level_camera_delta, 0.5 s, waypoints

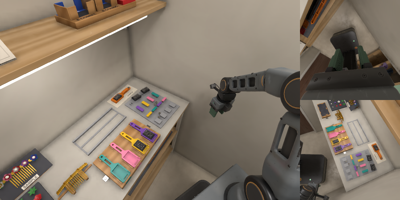R 357 617 492, 0 100 1, 92 0 39, 42. Base. Camera 759, 0 73 68, 100 -1 0

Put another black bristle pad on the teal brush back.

R499500500500499500500 B620511601
